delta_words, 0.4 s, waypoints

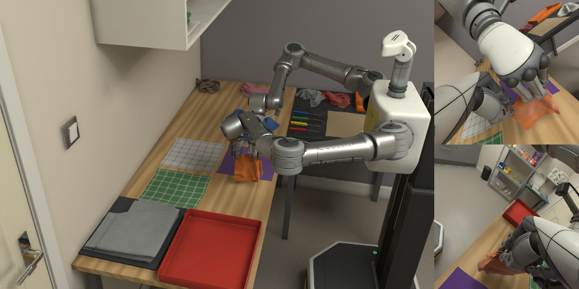R 175 1038 1581, 0 100 2, -15 2 -99, 0, tips 16 38 134, 25 52 135, 6 51 135, -11 52 131. L 91 1037 1592, 1 100 5, -15 5 -99, 0, tips 17 -40 134, 25 -54 136, 7 -54 135, -11 -52 131. Base. Camera 1195, 0 53 85, 100 0 0

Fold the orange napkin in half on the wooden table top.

R down 6 near 4 tipaway 7 tipright 1t503526489i496485493m500493496r500500500 L down 8 near 4 tipaway 7 tipright 1t503471488i496519491m499508496r500500500 B500499500
